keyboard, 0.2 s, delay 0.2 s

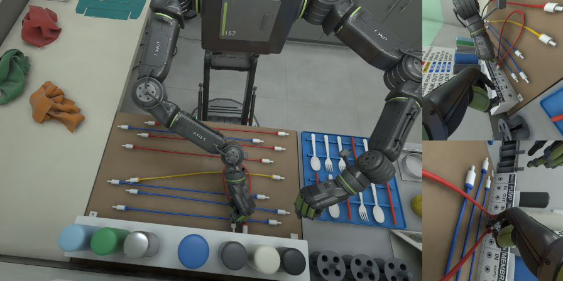R 91 770 63, -41 70 -58, 79 -4 -61, 0, tips 9 55 116, 28 64 128, 6 45 66, -10 40 59, -21 38 54. L 297 685 67, -7 79 -61, 99 1 -10, 9, tips 16 -30 124, 15 -65 126, 6 -43 74, -10 -40 66, -21 -39 59. Base. Camera 810, 3 92 40, 100 -3 0

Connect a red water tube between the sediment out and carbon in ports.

-
